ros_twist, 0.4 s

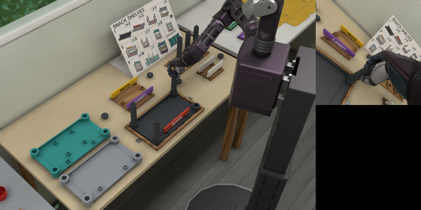R 437 -250 141, 0 1 -100, 94 -34 0, 21, tips 12 21 104, 20 55 105, 5 55 105, -8 36 47, -18 35 43. Base. Camera -23 1121 1405, 26 -65 -71, -93 -38 1

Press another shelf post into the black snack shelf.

twist: {linear: {x: -0.002, y: 0.001, z: -0.037}, angular: {x: 0.00, y: 0.00, z: 0.00}}
gripper: {position: 0.005}
thumb: {thumb_x: 0.001, thumb_y: 0.007, thumb_z: -0.005}
index: {index_x: -0.002, index_y: -0.007, index_z: -0.004}
middle: {middle_x: 0.000, middle_y: -0.004, middle_z: -0.003}
ring: {ring_x: 0.000, ring_y: 0.000, ring_z: 0.000}
little: {little_x: 0.000, little_y: 0.000, little_z: 0.000}
cmd_vel: {linear: {x: 0.000, y: 0.000}, angular: {z: 0.000}}
